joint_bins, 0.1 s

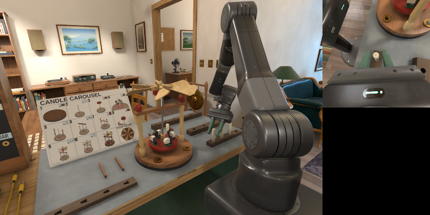R joints 32 50 89 28 76 -153, 388 -157 938, -18 65 -74, 96 27 0, 34. Torso joints 531. Base. Camera -129 443 1319, 82 -49 -31, -53 -85 -4

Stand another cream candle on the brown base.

128 128 128 128 128 128 0 128 128 128 128
